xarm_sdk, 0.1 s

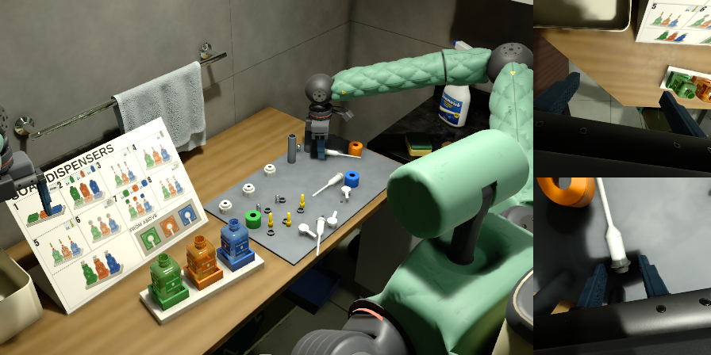R 753 -339 846, -6 -5 -100, -68 74 0, 44. L 598 557 1137, 0 0 -100, 0 -100 0, 110. Camera -268 643 1776, 64 -48 -59, -60 -80 -1
right.set_servo_cartesian([752.7, -339.2, 845.6, 179.9, -4.6, -137.4])
right.set_gripper_position(341)
left.set_servo_cartesian([598.0, 557.2, 1137.4, -180.0, 0.1, 0.1])
left.set_gripper_position(850)

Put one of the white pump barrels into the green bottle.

right.set_servo_cartesian([752.7, -339.6, 845.4, 179.9, -4.5, -137.4])
right.set_gripper_position(303)
left.set_servo_cartesian([598.0, 557.1, 1137.4, -179.9, 0.1, 0.1])
